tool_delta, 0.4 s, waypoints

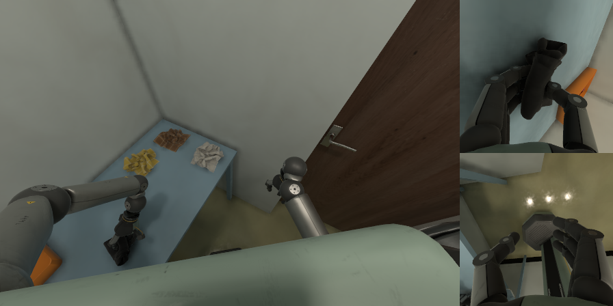R 218 722 292, 0 100 2, 85 1 -52, 57, tips 0 -38 145, 23 36 147, 0 36 147, -23 36 147. L -477 830 98, -42 71 -56, -43 -70 -56, 15, tips 0 16 144, 23 -14 146, 0 -17 146, -23 -14 146. Base. Head -9 54. Camera 1658, 0 81 58, 100 0 0

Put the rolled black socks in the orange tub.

R500500500500500500501t500500500i500501500m500500500r500500500 L500510490503498503485t500490496i500504499m500507498r500504499 B500500500
